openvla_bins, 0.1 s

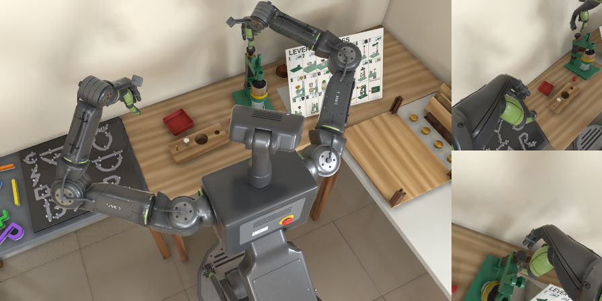R 85 -408 1463, 1 55 83, -20 -81 54, 38, tips 15 21 124, 23 75 125, 6 74 125, -9 40 66, -21 39 59. L -271 -139 1183, 28 50 82, 15 82 -55, 35, tips 16 -21 125, 21 -72 125, 5 -72 125, -13 -72 122, -27 -75 109. Base. Camera 1309, -3 -56 -83

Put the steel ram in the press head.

119 142 127 127 126 130 72 128 130 127 128 126 128 128 127 128 128 128 128 128 128 127 128 128 128 128 128 128 95 128 128 128 128 128 128 128 128 128 128 128 128 128 128 128 128 128 128
